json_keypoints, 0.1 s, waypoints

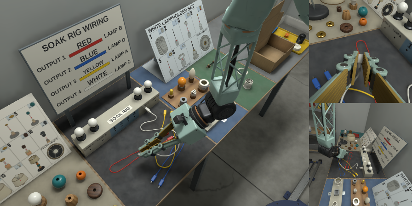R 726 389 89, 38 70 -61, 87 -50 -2, 12. Base. Camera 375 679 944, 46 -44 -78, -69 -72 0
{"arm": {"points": [680.4, 305.8, 161.8, 712.7, 397.2, 89.4, 740.0, 381.6, 88.8]}, "base": [0.0, 0.0, 0.000]}

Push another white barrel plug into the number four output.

{"arm": {"points": [681.5, 298.3, 160.8, 733.8, 378.2, 87.5, 749.3, 365.6, 87.5]}, "base": [0.0, -0.4, 0.000]}
